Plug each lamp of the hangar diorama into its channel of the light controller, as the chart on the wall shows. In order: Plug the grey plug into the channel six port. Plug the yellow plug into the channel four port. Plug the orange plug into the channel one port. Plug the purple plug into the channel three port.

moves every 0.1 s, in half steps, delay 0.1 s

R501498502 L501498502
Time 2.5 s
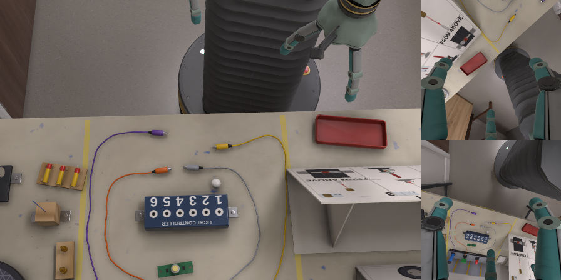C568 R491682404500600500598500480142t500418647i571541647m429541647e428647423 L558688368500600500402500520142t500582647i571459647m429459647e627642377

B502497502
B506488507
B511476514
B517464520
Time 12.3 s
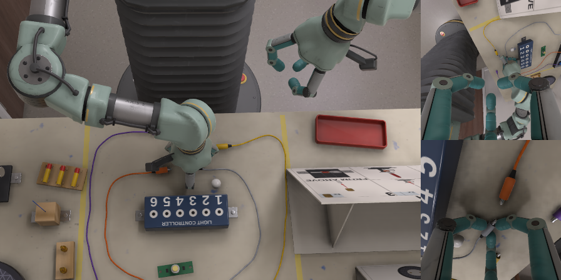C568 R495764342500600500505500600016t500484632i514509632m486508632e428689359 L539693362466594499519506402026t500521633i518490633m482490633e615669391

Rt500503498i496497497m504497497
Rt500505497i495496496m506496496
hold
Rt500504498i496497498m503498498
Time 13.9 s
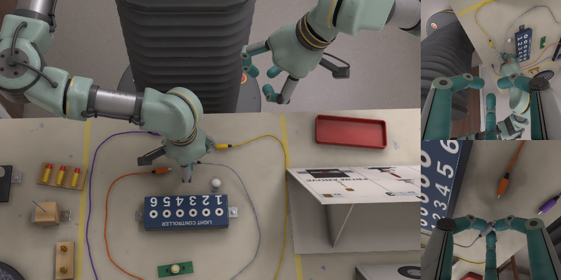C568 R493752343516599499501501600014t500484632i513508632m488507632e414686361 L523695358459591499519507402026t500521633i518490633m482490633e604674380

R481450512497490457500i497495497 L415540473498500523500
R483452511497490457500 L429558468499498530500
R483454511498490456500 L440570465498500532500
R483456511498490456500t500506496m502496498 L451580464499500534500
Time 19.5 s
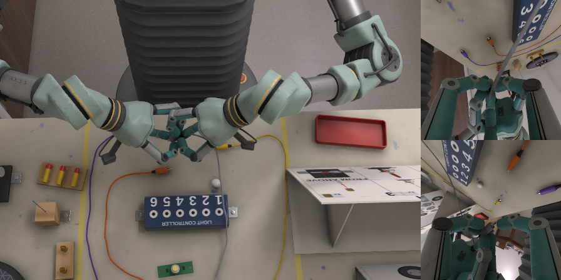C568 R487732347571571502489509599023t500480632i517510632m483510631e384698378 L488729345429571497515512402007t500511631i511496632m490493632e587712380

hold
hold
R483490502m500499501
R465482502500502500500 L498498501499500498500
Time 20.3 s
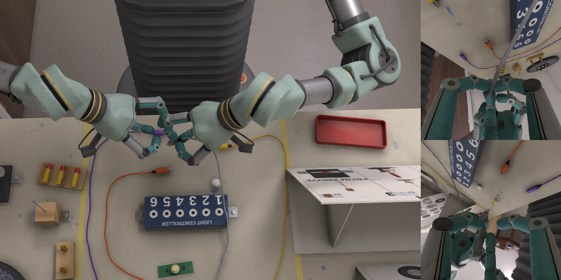C568 R475723348566575501492506599023t500480632i517510632m483509632e376690382 L486730341438578498517510402007t500511631i511496632m490494632e582706374

R454390529511518532500i501500500m499501500 L471504445502500454500
R456390533511520535500t500499500 L470504443501500453500t500488491i478507482m518513482
R447396533512518534500m499502501 L470506443499500453500
R432408534511518532500 L473506444499500453500t500486489i476508479m521514479
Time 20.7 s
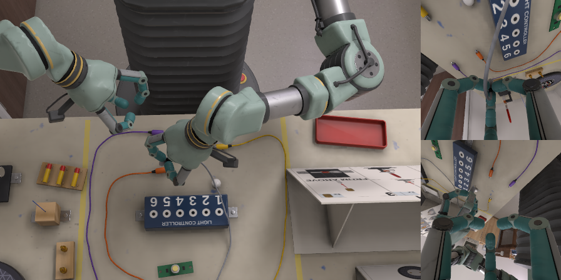C568 R467706352552585499502500600024t500479632i518510632m483509632e375676381 L482732332459591499519507402007t500511631i511495632m489494633e570694365

R413432532511514526500 L472508443499500453500t500485488i475509477m523515476
R405452529508512521500 L471512441500500455500t500484487i474510475m523515474
R411472524505508515500 L473526440500500460500
R431482518504504512500 L480538441501498466500
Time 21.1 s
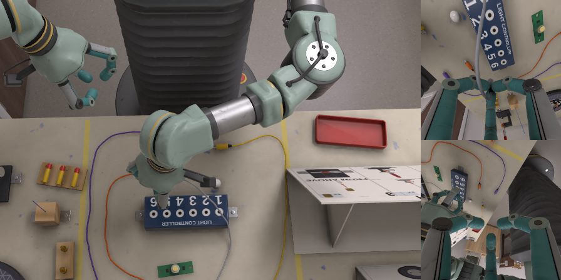C568 R449694358537593500513495599025t500479632i518510632m482511632e368662389 L476736319490600500519502402007t500511631i511495632m489494633e541678359

R461490510 L490542452500498478500
R487494504502500504500 L499536467
L505524484
Lt500487490i476508480m520514479
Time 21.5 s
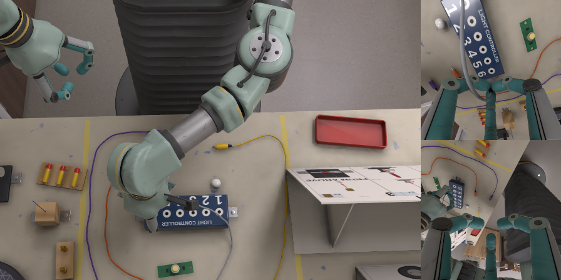C568 R443693359535594501513494599025t500479632i518510632m482511632e366661391 L475743312500600501521501402007t500511631i511495632m489494633e526679361

Lt500489492i479505484m517513483
hold
hold
hold
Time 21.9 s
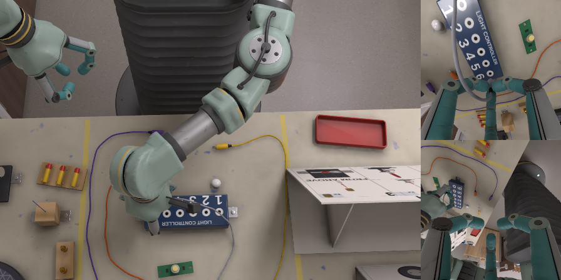C568 R443693359534594501513494599025t500479632i518510632m482511632e366660392 L475743312500600500521500402007t500511631i509493632m489494633e526679361

hold
R505498502 L504498505
Li482508485m519511482
hold
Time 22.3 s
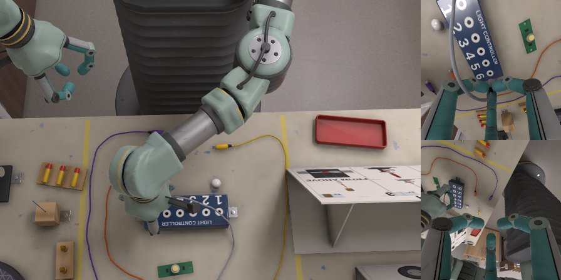C568 R443693359534594501513494599025t500479632i518510632m482511632e366661391 L475743312500600500520500402007t500511632i508492632m488495633e526679361

hold
L503510505498500501500i483510485
L505524506496500502500
L505530506
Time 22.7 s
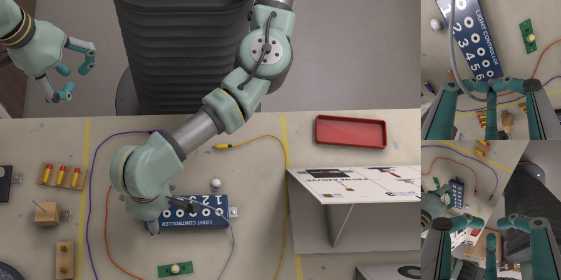C568 R443693359534594501513494599025t500479632i518510632m482511632e366661391 L475745312500600500520500402007t500511632i508492632m488495633e526680361

L504522505
L502518504
L503514505i484510485m520510481
L503510505
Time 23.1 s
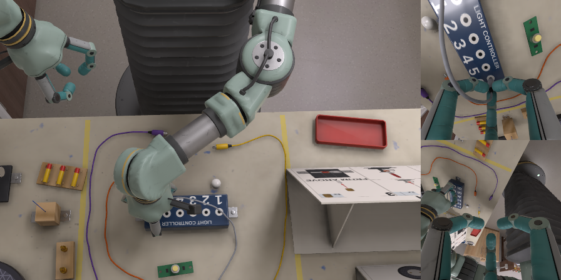C568 R443693359534594501513494599025t500479632i518510632m482511632e366661391 L475749312499600499521499402007t500511632i508493632m488495633e528683361

Lt500487490i482512483m522511479
L502504504t500485488i479513480m523513476
Lt500483487i477514477m525514473
hold
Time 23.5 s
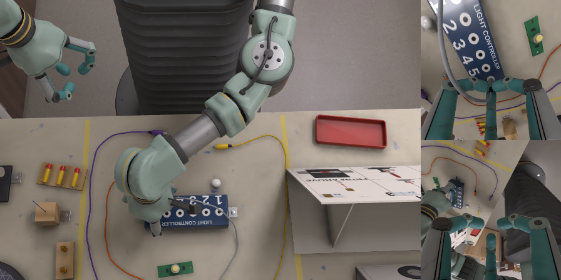C568 R443693359534594501513494599025t500479632i518510632m482511632e366661391 L475750312499600499521499402007t500511631i509493632m489494633e528684361

Li477514477m524514473
hold
L502508504
L502514504
L503522505
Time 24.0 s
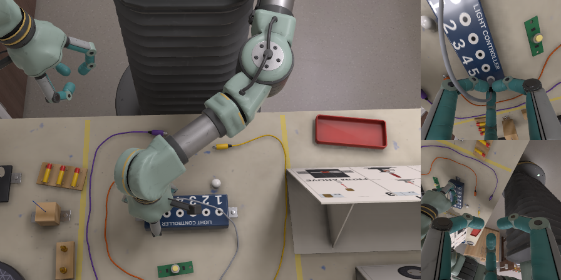C568 R443693359534594501513494599025t500479632i518510632m482511632e366661391 L475750312499600498521499402007t500511631i510493632m490494632e527684362

L503528505
hold
Lt500483486i477515476m524514475
L504518505
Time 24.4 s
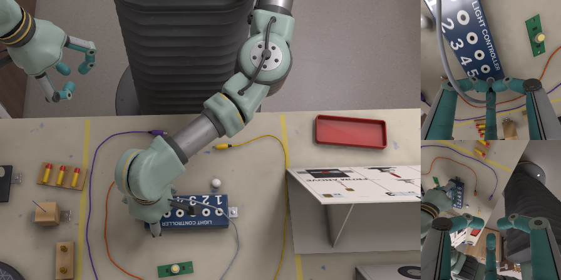C568 R443693359534594501513494599025t500479632i518510632m482511632e366661391 L475751312499600498520498402007t500511631i510493631m490494632e527685362

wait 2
L504508505
L504500505
L504496505
L504494505
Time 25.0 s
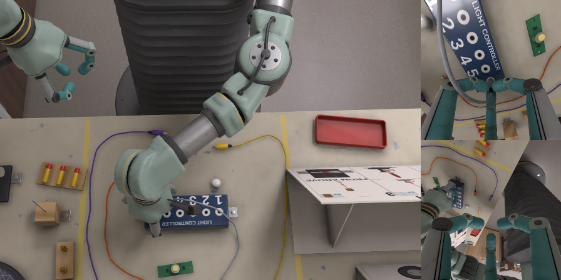C568 R443693359534594501514494599025t500479632i518510632m482511632e366661391 L475751312499600499520499402007t500511631i510493631m490494632e527685362

hold
L504494505
hold
hold
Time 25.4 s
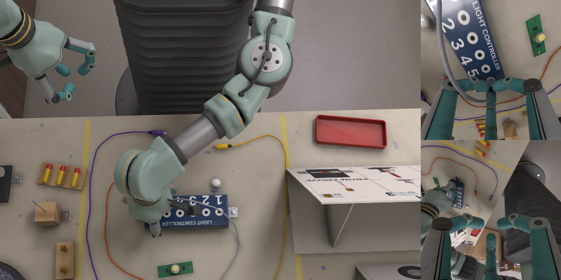C568 R443693359534594501513494599025t500479632i518510632m482511632e366661391 L475751312499600499520499402007t500511631i510494632m490495633e527684362

L504500503t500486490i481512483m519511482
L504506503t500495497i493504495m507504495
Lt500501500i501500500m499500500
Lt500502500i502499500m498499500
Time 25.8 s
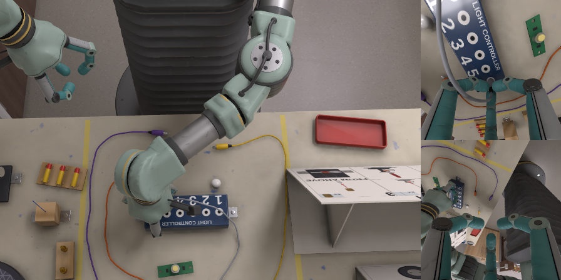C568 R443693359534594501513494599025t500479632i518510632m482511632e366660391 L475751312499600498520499402007t500512631i510494632m490494633e527685362

Lt500504500i503498500m497498500
Lt500505501i504498501m496498500
Lt500508501i507496501m493496500
Lt500506501i506497501
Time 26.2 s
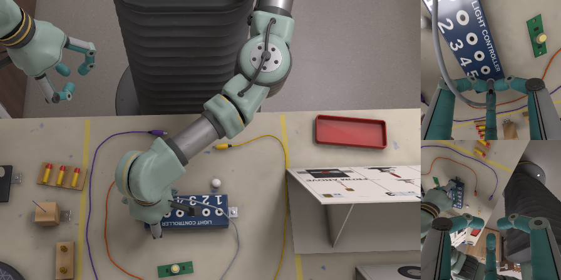C568 R443693359534594501513494599025t500479632i518510632m482511632e366661391 L475753312499600499520499402014t500515632i512492632m487493633e527685362

L503496505m497498500
Lt500501500
hold
L502486504
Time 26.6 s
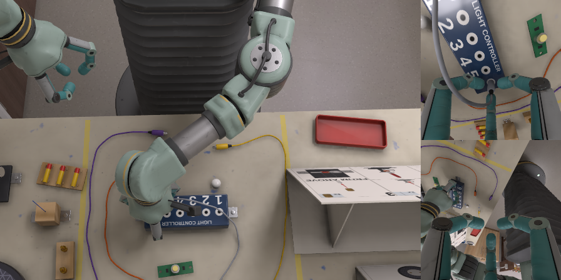C568 R443693359534594501513494599025t500479632i518510632m482511632e366661391 L475752312499600499520499402026t500521632i518489633m482490633e527685362

L502464504
L505434506
L509406509e517452494
R513504503 L520390519499500503500
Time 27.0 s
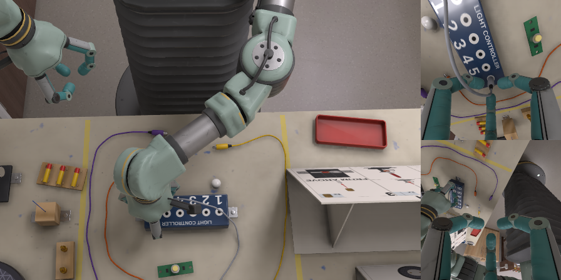C568 R443693359534594501513494599025t500479632i518510632m482511632e366661391 L475747312499600499521499402026t500521632i518489633m482490633e528682361

R530518503499498503500 L536388529500502504500
R555538499499496507500 L556402541499502507500
R577554498499492512500 L572418551501500511500
R589564496498492514500 L584434561502500513500
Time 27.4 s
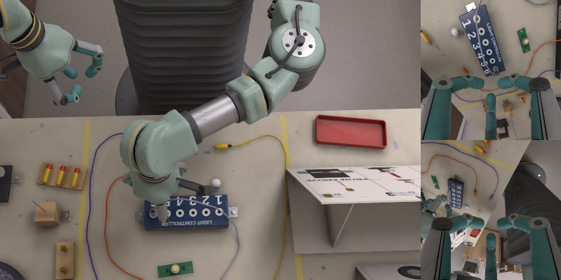C568 R449698359532595501512495599025t500479632i518510632m482511632e371662385 L482726318496600497520498402026t500521632i518489633m482490633e547670359

R594568496496492515500 L591442567502500513500
R595568498495492513500 L593448570502500513500
R595570498497490513500 L593450570502500513500
R593570499497490513500 L591452571503500514500
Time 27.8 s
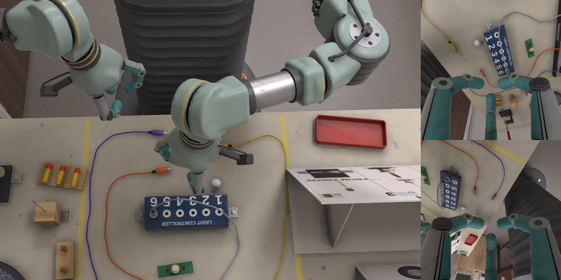C568 R466711357523597501507497600025t500479632i518510632m482511632e387666371 L498716329488599497520500402026t500521632i518489633m482490633e571668363

R595570498497492513500 L593452570502502513500e610508542
R595570498497492513500 L593454570502500513500e610506551
R594570496497492513500 L592452569502500513500e603500556
R594572496497490513500 L592454569503500514500e600502562
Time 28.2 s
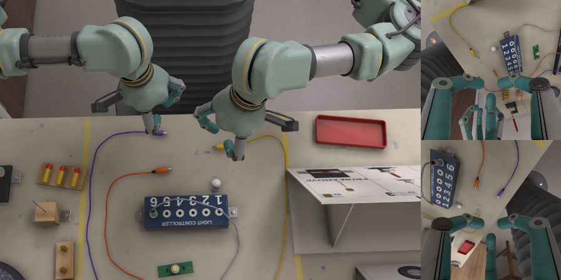C568 R483724356515599502501498600025t500479632i518510632m482511632e407671361 L515707341480598497520501402026t500521632i518489633m482490633e591668372

R594568496495492513500 L592450569502502513500
R592566497495492513500 L590452569502502513500
R590568498497492513500 L587454569502502513500
R581562498498492510500 L579458561502500513500
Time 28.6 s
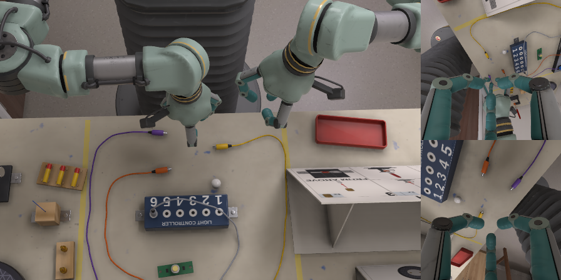C568 R498736355507600501497499600025t500479632i518510632m482511632e424675358 L530700352473596498519503402026t500521632i518489633m482490633e605668382

R568552498497492508500 L565462550503500510500
R545536500496496506500 L543474537
R521516501 L519484520
hold
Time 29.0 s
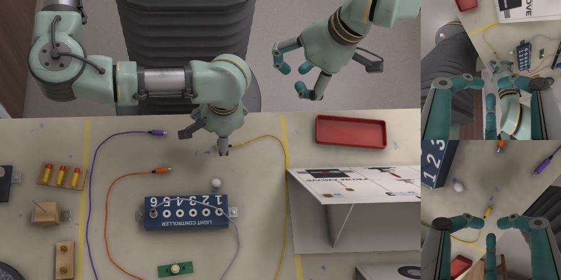C568 R512747355500600500492500600025t500479632i518510632m482511632e442679357 L544693362466594499519505402026t500521632i518489633m482490633e618667395

L496496502500500500500
hold
hold
L499498503
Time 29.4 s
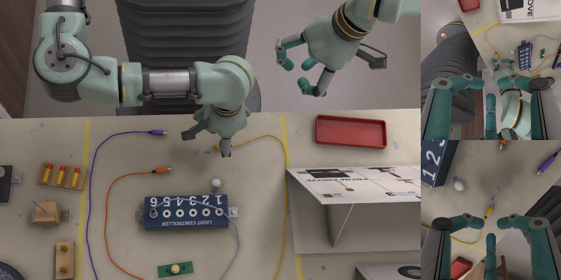C568 R512747354500600500492500600025t500479632i518510632m482511632e442679357 L544693362466594499519506402026t500521632i518489633m482490633e618667395

hold
L494498501
R495498503
hold
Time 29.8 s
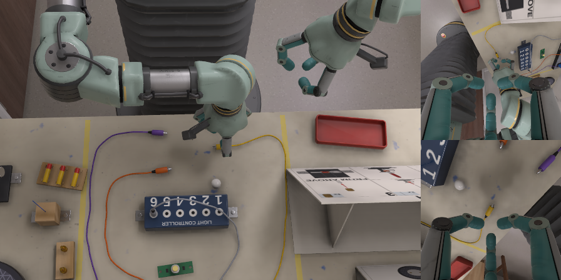C568 R512747355500600500492500600025t500479632i518510632m482511632e442679357 L544693362466594499519506402026t500521632i518489633m482490633e618667395

hold
hold
R497520504500498500500
R496542502
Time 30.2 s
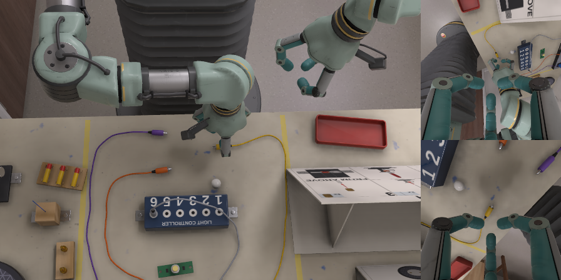C568 R512748355500600500492501600025t500479632i518510632m482511632e442680357 L543693362466594499519506402026t500521632i518489633m482490633e618667395

R495564503
R496566502500498500500
R497558504
R496544502
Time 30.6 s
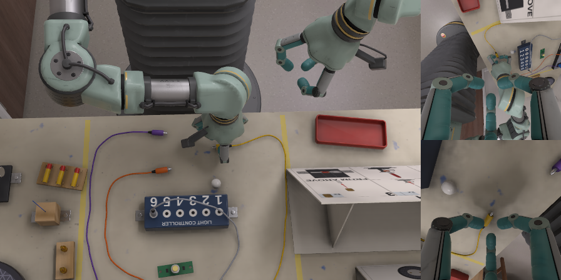C568 R511759355500600500491500600025t500479632i518510632m482511632e442686358 L543693362466594499519506402026t500521632i518489633m482490633e618667395

R497530504
R498518501
R499508503
hold
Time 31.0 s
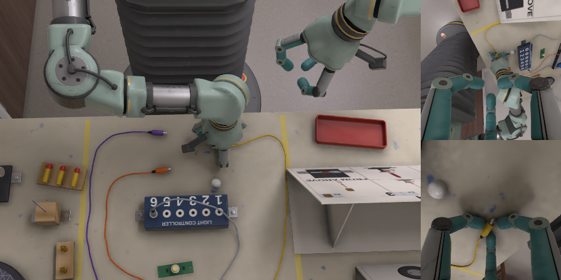C568 R511764355500600500490500600025t500479632i518510632m483511632e443690359 L543693362466594499519506402026t500521632i518489633m482490633e618667395

Rt500500501i501501501m499500501 L498498501
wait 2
Rt500504501i497499501m502498501
Rt500505500i496498500m503497500
Rm504497500
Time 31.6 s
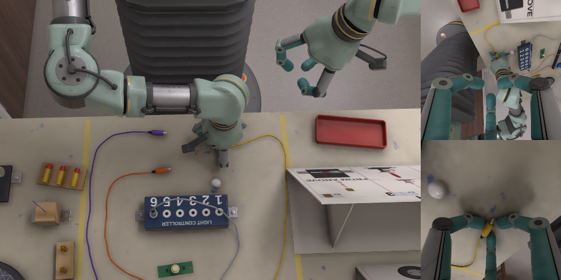C568 R512764355500600500490500600022t500481633i517510632m483510632e443691359 L543693362466594499519506402026t500521632i518489633m482490633e618667395

Rt500504500i496498500m504498500
Rt500499500i496498500m499500500
Rt500499500i500499500m501499500
Rt500501499i498498498m503498498
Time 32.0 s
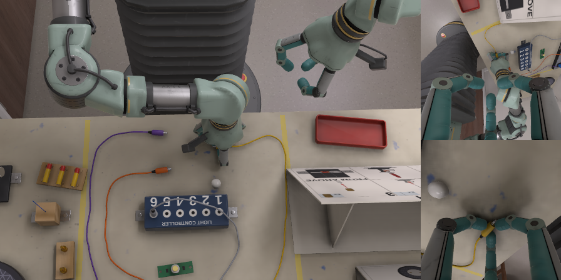C568 R512764355500600500490500600017t500483632i513508632m485508632e443691359 L543693362466594499519506402026t500521632i518489633m482490633e618667395

Rt500504497i496497496m506496496
Rt500505497i495497496m506496496
Rt500505498i495496497m505497497
Rt500503499i498498499m501499500
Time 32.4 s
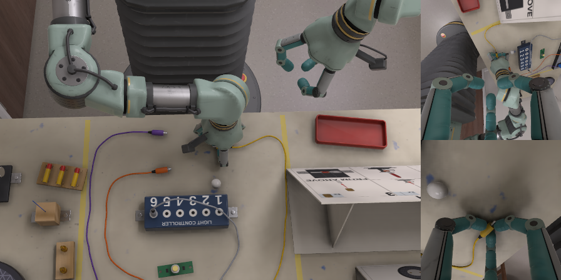C568 R511765355500600500490500600013t500484631i512508631m489507630e443691359 L544693362466594499519506402026t500521632i518489633m482490633e618667395

Rt500504499i498497499m501498500
Rt500504498i497496498m502497499
Rt500505498i496496497m503497498
R496498502 L495498503
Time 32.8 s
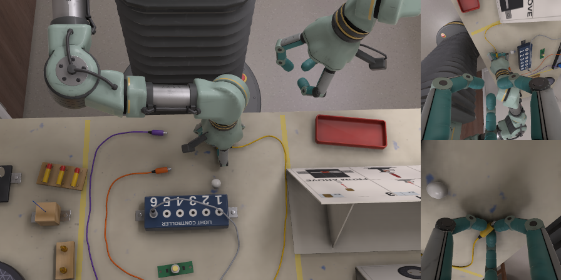C568 R511764355500600500490500600013t500484632i512507631m489507631e443691359 L543693362466594499519506402026t500521632i518489633m482490633e618667395

R496486502t500506498i496495497m503496498 L479500502499500503500
R496468500501500497500t500505498 L458502501500500504500
R486446498501500488500t500504498i498496499m501497500 L430506499499500507500
R471432496500498478500 L411508495500500509500
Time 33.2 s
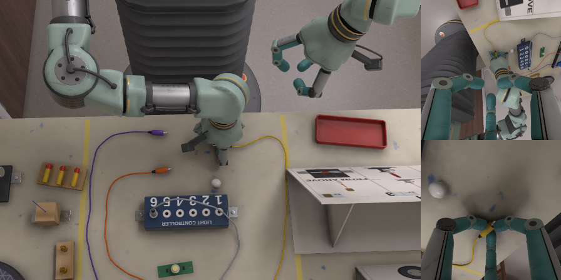C568 R511761355501600500490500600012t500484632i512507631m489507631e440688358 L539694362464593499519506402026t500521632i518489633m482490633e615669391

R457430494501498466500 L397510495499500512500
R450434493500496460500i498496497m501497498 L392512493500500513500
R447444493501496457500t500505497i497495497m502496498 L395522491500500518500
R450450493500496455500t500506496i496495496m503496497 L403536485499500521500
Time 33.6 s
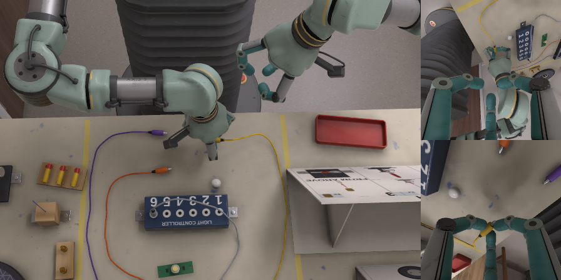C568 R504749353522598500489502599013t500484632i512507632m489507632e419688360 L521696360458591499518507402026t500521632i518489633m482490633e604674380

R450454493500498455500 L419556475498500528500
R450454493500498455500i496495497 L433570468498500532500
R449454492501498457500 L445582465497498535500
R452456493501496457500m502496498 L452584466497498535500
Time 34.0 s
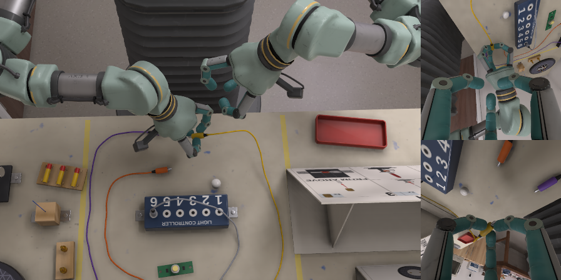C568 R496741352548588501488506599012t500484632i512507631m489506631e397694369 L505707355443582499516510402026t500521632i518489633m482490633e599690379

R452458493501496457500 L453582472498498528500
R457462494500498460500t500505497i498495498m501497499 L450574480498500519500
R470472497500498473500m500497499 L450560489498500510500
Rt500504497i499496498 L454548496
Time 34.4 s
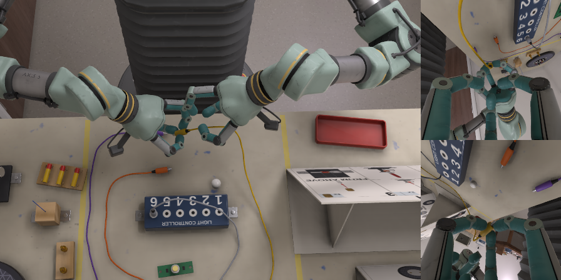C568 R489734350567574502488508599012t500484632i512507631m489506631e386698377 L497720350431572498515512402026t500521632i518489633m482490633e596703381

Rt500505497 L464536500
L471528501
L480520501
L486512503
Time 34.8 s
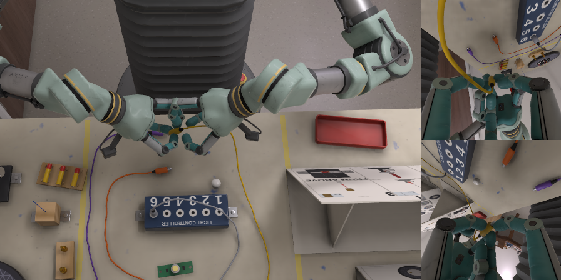C568 R487732350571571503488509599013t500484632i512507631m489506632e383699379 L489728349430571498515512402026t500521632i518489633m482490633e590709380

hold
Rt500507496i498496498
Ri497495497m501496498 L499500503
Rm502496498 Lm501499500
